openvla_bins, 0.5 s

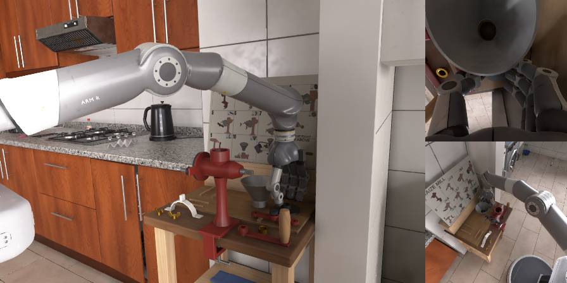R 221 164 913, 7 97 22, 71 -20 68, 40, tips 0 -33 176, 30 30 178, 0 31 178, -30 30 178. Base. Camera 389, -4 -98 -18

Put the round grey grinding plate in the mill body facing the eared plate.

139 87 120 115 96 113 49 128 133 128 128 123 128 128 123 128 128 123 128 128 128 128
